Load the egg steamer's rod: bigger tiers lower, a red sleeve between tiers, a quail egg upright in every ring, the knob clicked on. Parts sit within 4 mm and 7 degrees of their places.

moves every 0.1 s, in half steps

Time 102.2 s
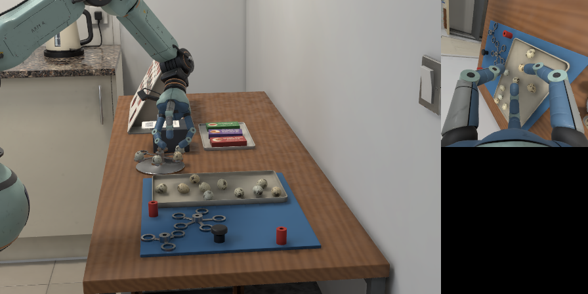C517 R464624666497563423510577563039t500473647i524513646m476514647e418528670

R574544525556536496500
R559552520550528493500
R539554509540520492500
R516548499525512494500
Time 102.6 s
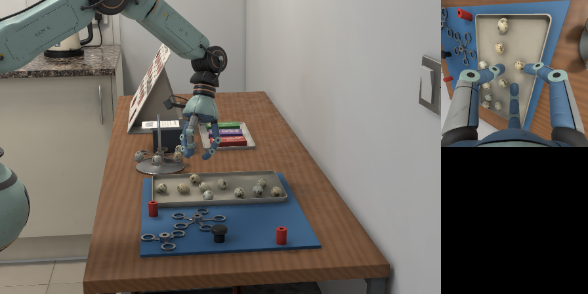C517 R479636671484589458532545583039t500473647i524513646m476514647e427532662

R500538493511506495500
R497522495
R496508498502500499500
hold
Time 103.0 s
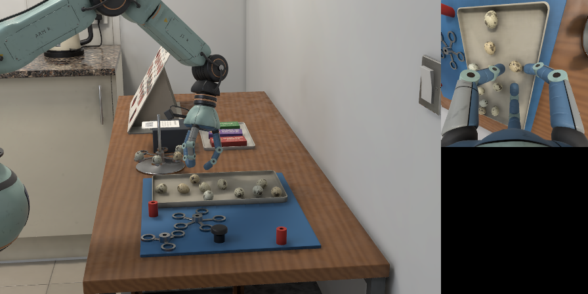C517 R479641670485592463535540585039t500473647i524513646m476514647e428532660

hold
R500500500
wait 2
R496508486
R491516475
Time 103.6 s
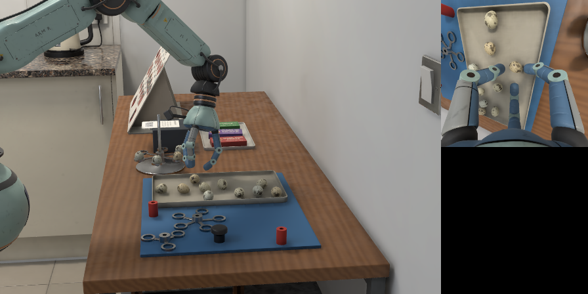C517 R479642669485592463535540585039t500473647i524513646m476514647e428532660

R492520472498498501500
R494522478
R497524488
R498520497
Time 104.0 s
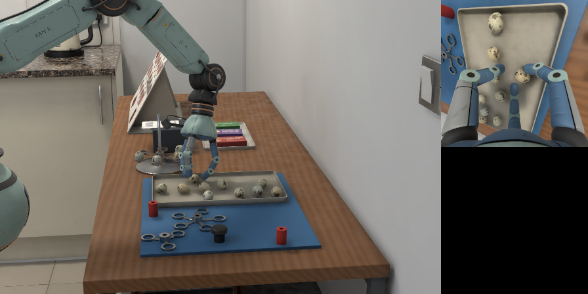C517 R478646665485591462534541585039t500473647i524513646m476514647e429532659

R500512500
Rt500507500i495498501m506497500
Rt500503499i499500500m503499499
R500498500t500505498i495497498m506497498
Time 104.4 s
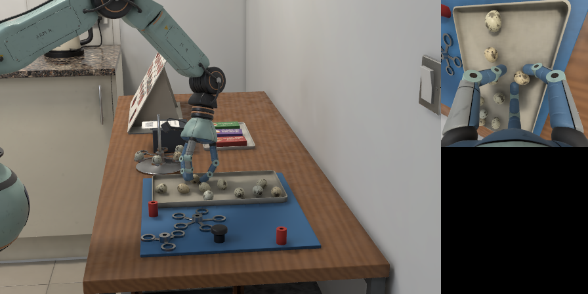C517 R478648665485591462534541585032t500477647i521512647m479512647e429533659

Rt500505500i495497500m505497500
Rt500504500i496498500m503498500
Rt500503501i502501501m498501501
Rt500501500i498500499m502499499
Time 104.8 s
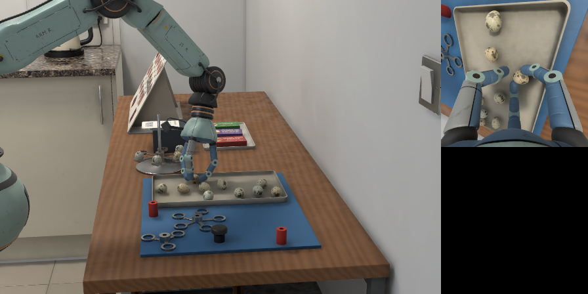C517 R478648665485591462534541585026t500481646i519510647m481510647e429533659

Rt500502499i495498498m505498498
R500500500
R500492500m505498498
R500484500
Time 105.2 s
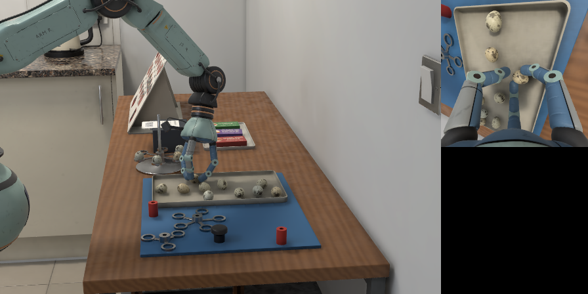C517 R478647665485591462534541585023t500483645i519509646m482509646e429533659

R500482500
R500486500
R500492500
hold
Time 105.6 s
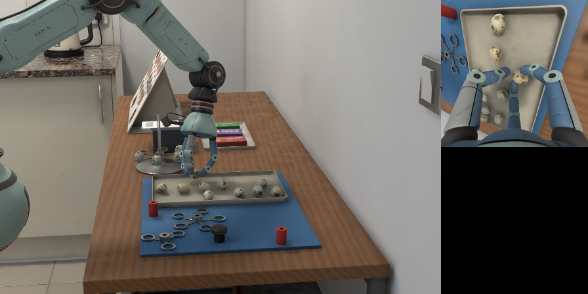C517 R478644665485591462534541585022t500483645i519509646m482509646e428531658

hold
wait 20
R498482501498498501500
R497460502494494501500
R487436506483484503500
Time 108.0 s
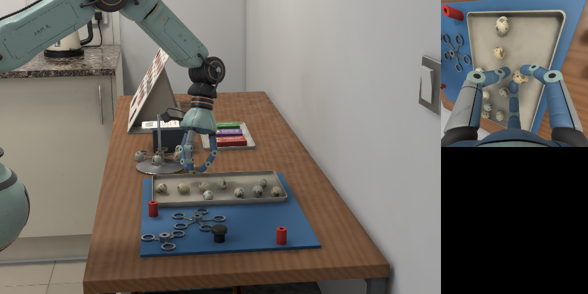C517 R477640665485590460532543585022t500483645i519509646m482509646e427529658

R473420510474472507500
R454416517465464505500
R435424521460458504500
R420442530456454501500
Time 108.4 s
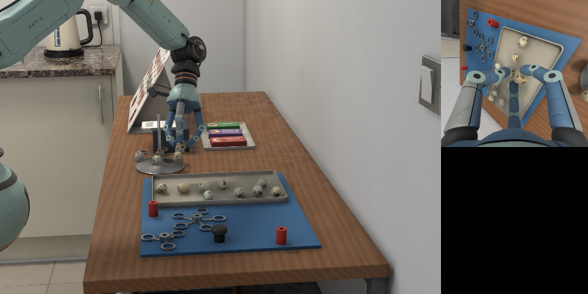C517 R468622667495578437509563577022t500483645i519509646m482509646e417521665

R409458539454450498500
R407480551455446492500
R406496558457442487500
R412510566460440485500
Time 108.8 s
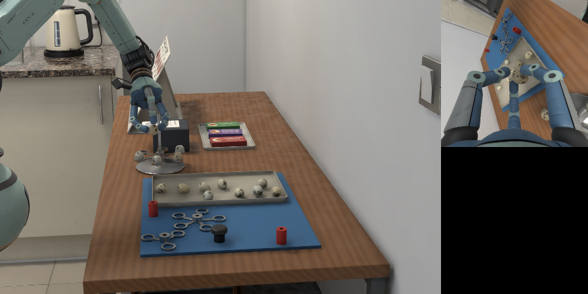C517 R450616678529552420487585551022t500483645i519509646m482509646e400519679

R419520571463440483500
R431530578466438479500
R442540585471436476500
R455548591478436476500
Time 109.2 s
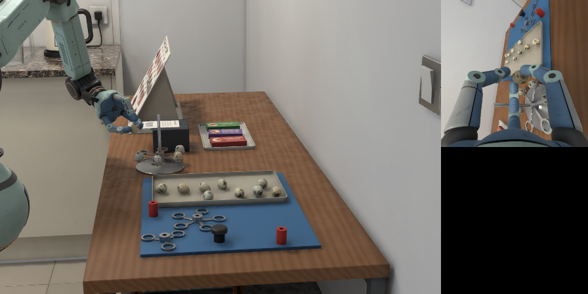C517 R436621696571524434485597519022t500483645i519509646m482509646e383530696

R470554592482440478500
R490552575490452483500
R508546554494466490500
R521536527497480495500
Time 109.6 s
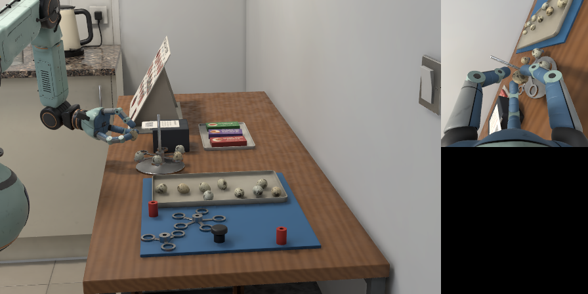C517 R433631714592508462494600505022t500483645i519509646m482509646e375546705

R525526506499490498500
R517514497
hold
hold
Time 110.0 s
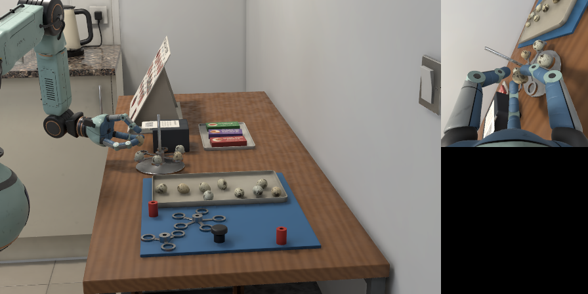C517 R436635715594507466494600504022t500483645i519509646m482509646e377549706

R500500500
hold
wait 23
R505514511501500497500
R507526519501502497500
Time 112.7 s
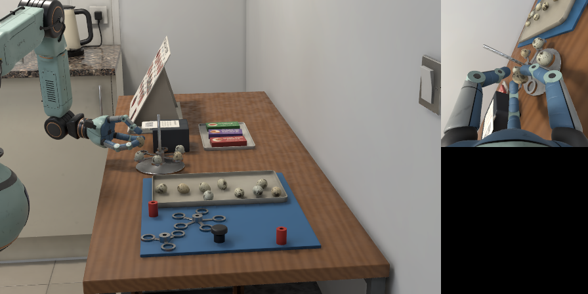C517 R437637716594506466495600504022t500483645i519509646m482509646e377551706

R507528519
R505524511
R502522503500500500500
R501520502
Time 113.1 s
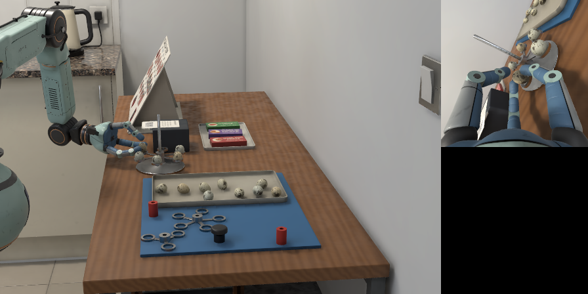C517 R438642718593506465496600504022t500483645i519509646m482509646e377558708

hold
R500504500
Rt500497500i498500499m502500499
Rt500492501i503503500m497503500
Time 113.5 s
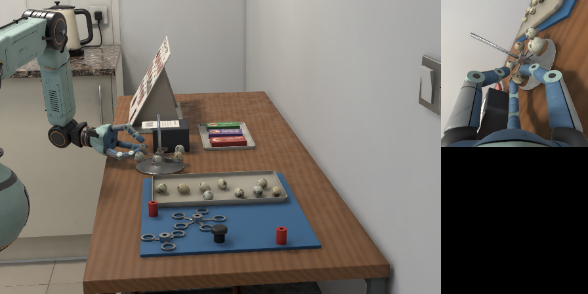C517 R438643718594506465496600504024t500482645i519509646m482509646e377559708

Rt500489501i506505500m493506500
Rt500491501i506505501m493506501
hold
Rm498501500
hold
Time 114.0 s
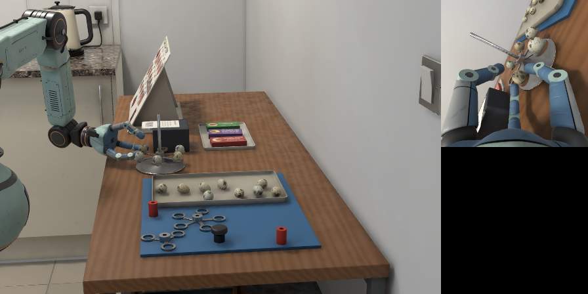C517 R438643718594506465496600504042t500471647i525514647m475514646e377559708

hold
hold
R501502490500496500500
R501504476498490501500
R494502464498476501500
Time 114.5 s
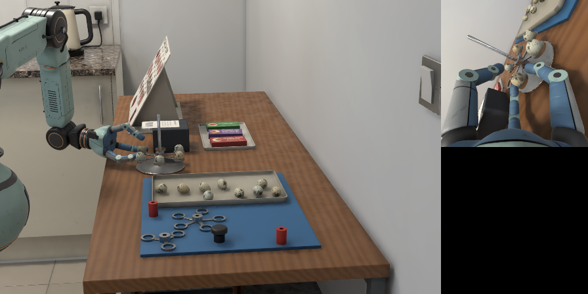C517 R438644715595506471495600504042t500471647i525514647m475514646e378558708

R484500456497462499500
R486498447497452499500
R493498443497448499500
R501498445499452498500
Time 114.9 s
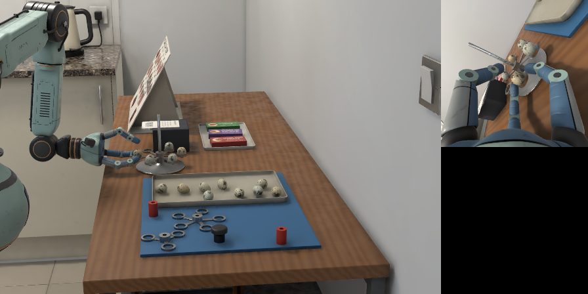C517 R435643705600505507495600500042t500471647i525514647m475514646e380554706

R503500451499458498500
R491496466498474501500
R472490477500488500500t500501500i498499499
R461484482502500499500i499500499m501500500
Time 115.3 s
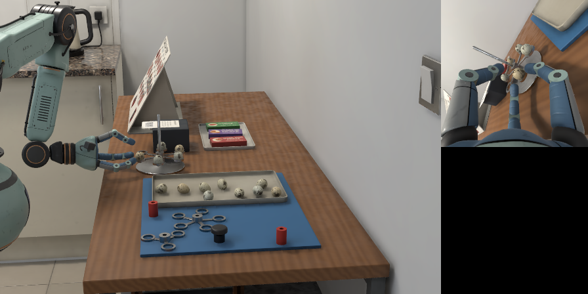C517 R433642699597505524495600499042t500471647i525514647m475514646e384556705

R461482479504508500500i499499500m500501500
R477474470511522498500t500503499i495497499m504498499
R496466460518536498500t500501500i499500500m502499500
R515462451527548498500t500503499i497498499m504498499
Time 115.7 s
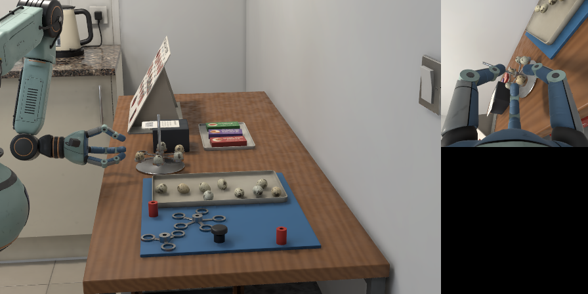C517 R428636691600503506496599510036t500473646i522513646m477513646e376551706

R527460445535560495500t500500501i502501501m500500501
R537460446541566494500
R540462450542566493500
R543468455543566490500t500499500
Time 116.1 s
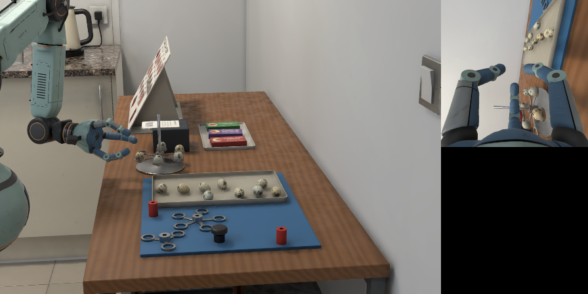C517 R435627678592503460513592538037t500473647i523513647m477514647e382540701

R545472458544566487500
R547476462543564485500
R548476463543564483500
R549480465543562478500
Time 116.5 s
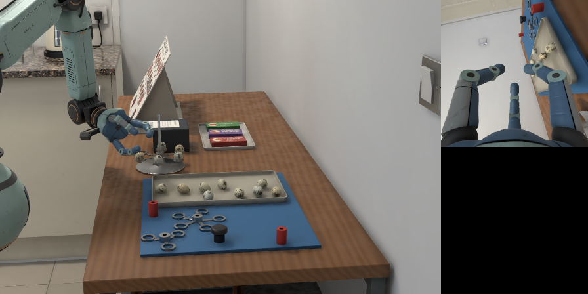C517 R445622668564513424546573551038t500473647i523513647m477514647e394532692

R550482467542562477500
R551484469542560477500
R552484470541560475500
R552488470537560472500
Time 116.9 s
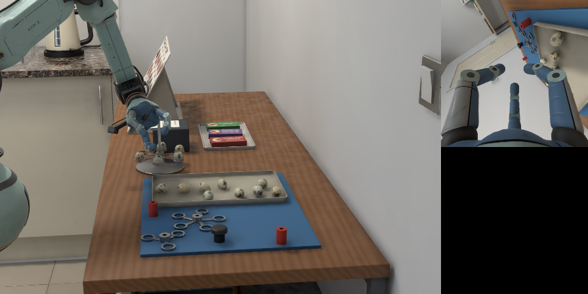C517 R453619661533528410576549543038t500473647i523513647m477514647e407527681

R555490471538560470500
R556492473538558470500
R556492473535560469500
R554494474534560467500
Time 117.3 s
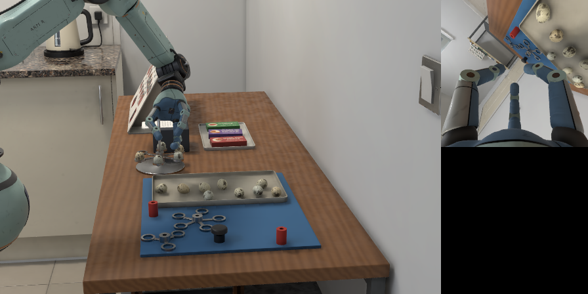C517 R466618654497552415598517506038t500473647i523513647m477514647e417526670

R557498474533560466500
R557500474533560466500
R555502475533562466500
R556504477530562465500
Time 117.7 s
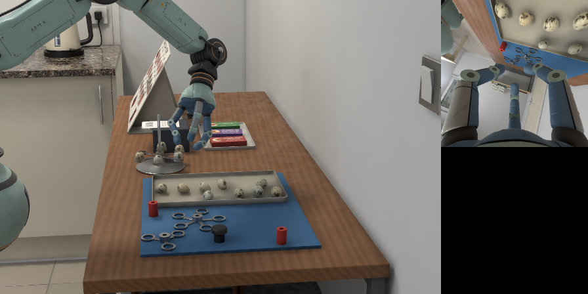C517 R477619649478574436592494462038t500473647i523513647m477514647e425525658

R557508479530562465500
R560514479530562465500
R561516481530562465500
R561522481528562466500
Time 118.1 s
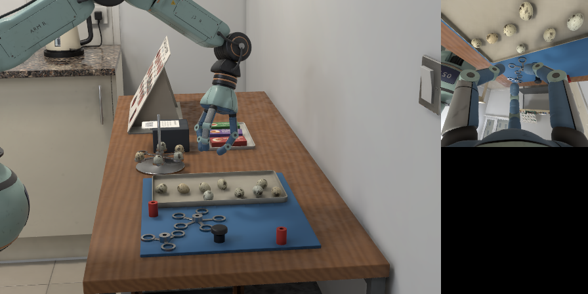C517 R490623645477591466561486422038t500473647i523513647m477514647e431525646

R561526484528562466500
R556534489527560467500
R550542490525556468500
R541548494523550472500
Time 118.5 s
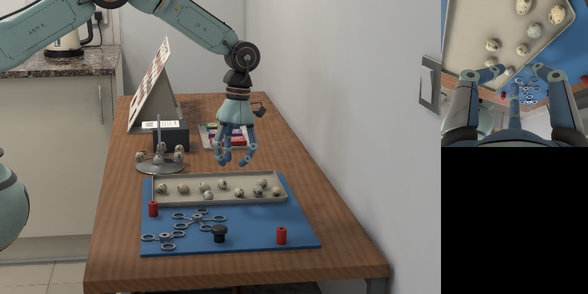C517 R502631643491599491518493402038t500473647i523513647m477514647e434526637

R527550495519540477500
R515546498513526483500
R504538500506512491500
R500522500502504496500
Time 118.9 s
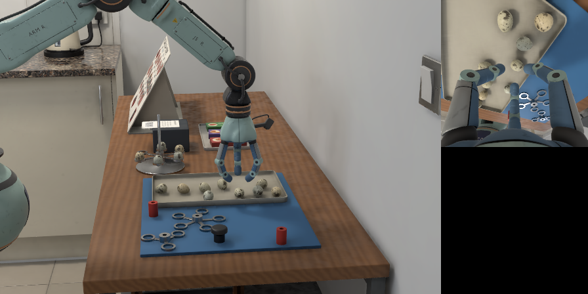C517 R506639643500600500501500400038t500473647i523513647m477514647e435527634

hold
hold
hold
hold
R501514506
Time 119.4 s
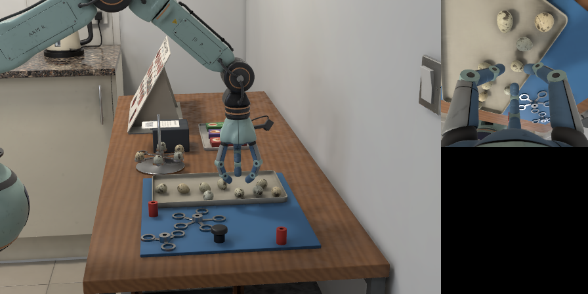C517 R506640643501600500501500400038t500473647i523513647m477514647e435527634

R502526511501500502500
R502530511
R501530509
R500526504
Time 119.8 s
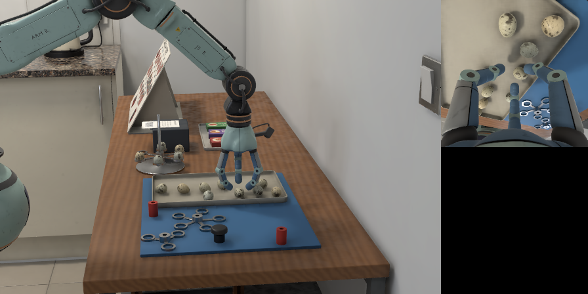C517 R506646645500600500501500400038t500473647i523513647m477514647e437532635

R498522501
hold
Rt500507500i494497500m505497500
Rt500502499i497498499m503498499
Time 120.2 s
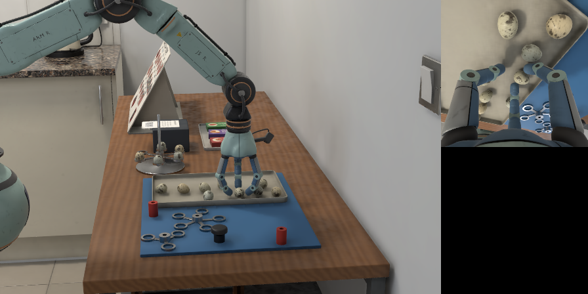C517 R506649645500600500501500400036t500474647i523513647m478513647e438533636

R500498500t500504499i494497498m505497498
Rt500505500i495497500m504497500
Rt500504500i497498500
Rt500504500i502501500m498501500
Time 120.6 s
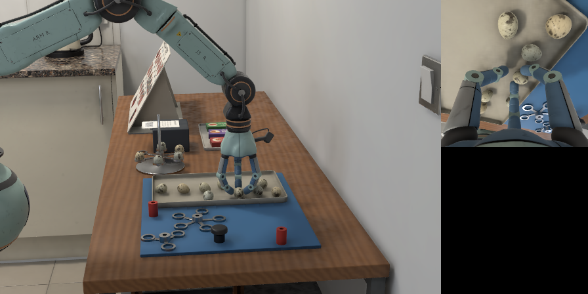C517 R506649645500600500501500400025t500480646i518510647m481510647e438533636

Rt500501500i498499499m502500499
Rt500502499i495498498m505498498
R500498500
R500482500
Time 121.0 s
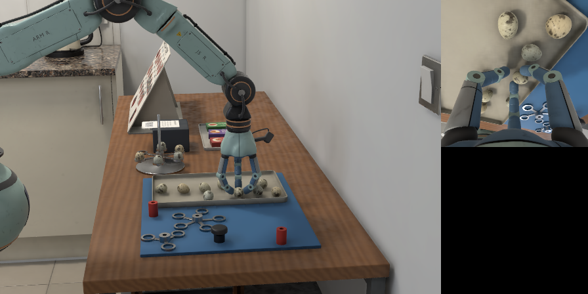C517 R506649645500600500501500400023t500482646i518509646m482509646e438533636

R500464500498498501500
R491456501496488505500
R479454501494474509500
R465456500490462511500
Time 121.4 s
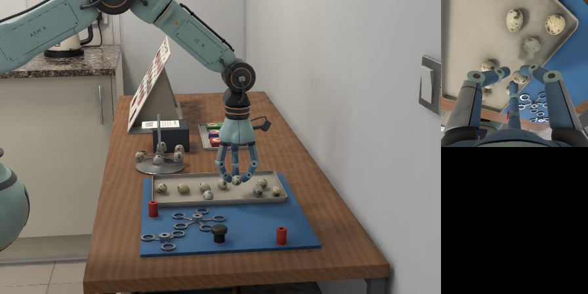C517 R504640645497600498511498401022t500483645i518509646m482509646e435528636

R450462503486452516500
R438468506484444519500
R430472508483436522500
R427478512481432523500
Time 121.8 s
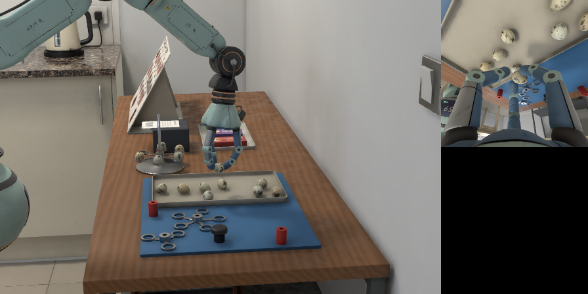C517 R491632646488598483551492414022t500483645i518509646m482509646e429521640

R428482516480432524500
R432486519481432526500
R435490521481432526500
R435492524479432527500
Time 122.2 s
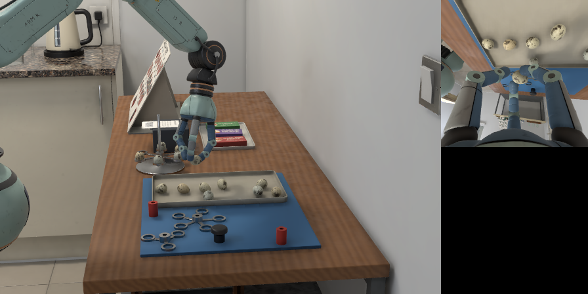C517 R477629648484592465584494446022t500483645i518509646m482509646e423517648

R437494527477434528500
R440494528477436528500
R441496530477436528500
R443498533476436529500
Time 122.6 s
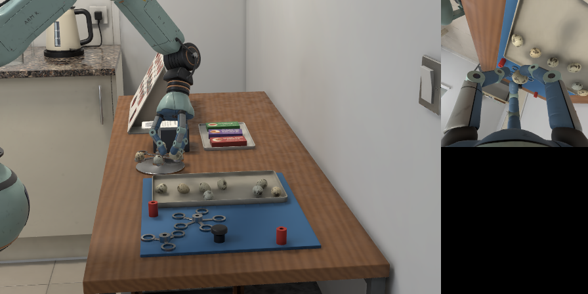C517 R464627654489582443599509494022t500483645i518509646m482509646e417516659

R443500537475436527500
R444500539473438528500
R447500540471438529500
R450502545468438529500
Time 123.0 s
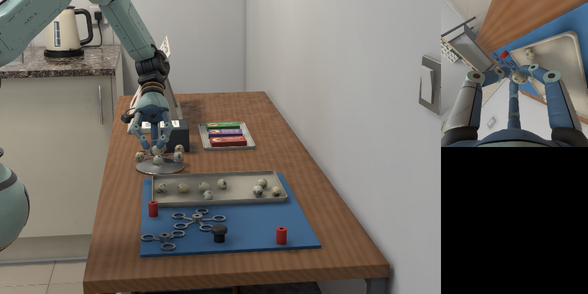C517 R451626663507566425584537540022t500483645i518509646m482509646e409518671

R451504547467440527500
R453504550466442525500
R454504552464442525500
R457506557461442524500
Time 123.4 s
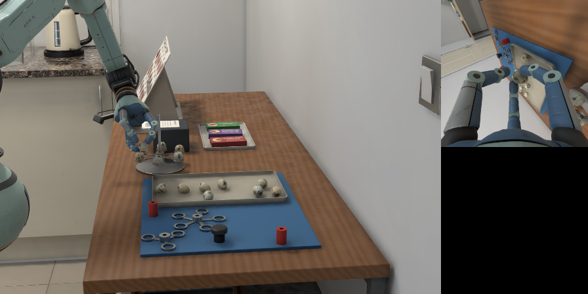C517 R442627674531549419550564558022t500483645i518509646m482509646e399523684

R461506559458442523500
R464508564457444522500
R466508568455444518500
R472510573453444515500
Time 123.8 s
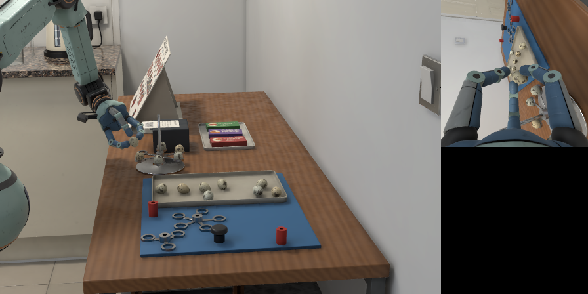C517 R435628689558531425514587547022t500483645i518509646m482509646e388532695

R477514580452446513500
R484516585452450511500
R493516584455454507500
R503518573463460504500
